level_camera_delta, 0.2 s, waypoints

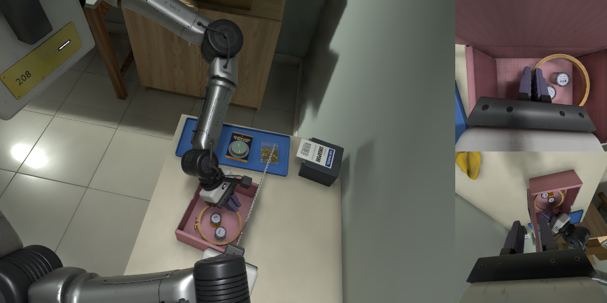R 44 598 107, 12 94 32, -93 0 36, 30. L 68 780 305, 55 77 -34, -52 0 -85, 6. Base. Camera 856, 6 85 53, 100 -7 0

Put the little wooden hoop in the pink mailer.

R500500500 L500535500500500500494 B500500500
